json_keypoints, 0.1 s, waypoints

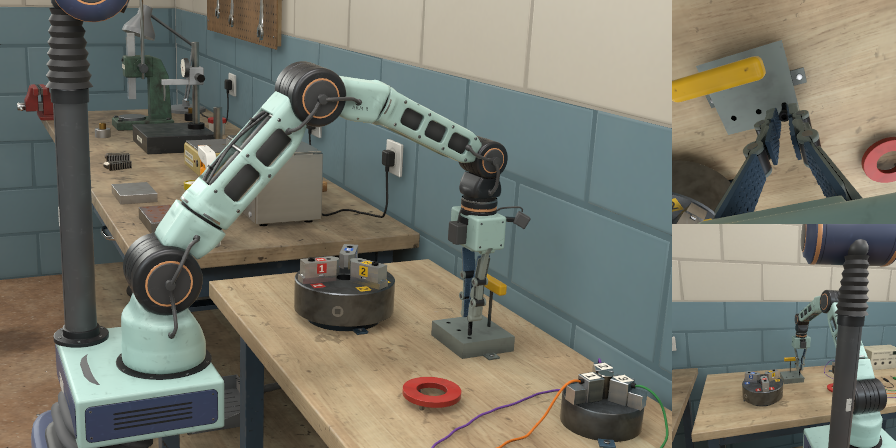R 599 15 89, 0 0 -100, 0 -100 0, 12. Base. Camera -259 -1382 690, 37 89 -27, 93 -38 3
{"arm": {"points": [598.4, 15.1, 209.0, 598.8, 31.3, 89.0, 598.6, -0.7, 89.0]}, "base": [0.0, 0.0, 0.000]}

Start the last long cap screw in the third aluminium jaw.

{"arm": {"points": [591.8, 31.9, 241.5, 590.4, 42.1, 121.5, 594.2, 22.3, 121.5]}, "base": [0.8, 0.5, -0.001]}
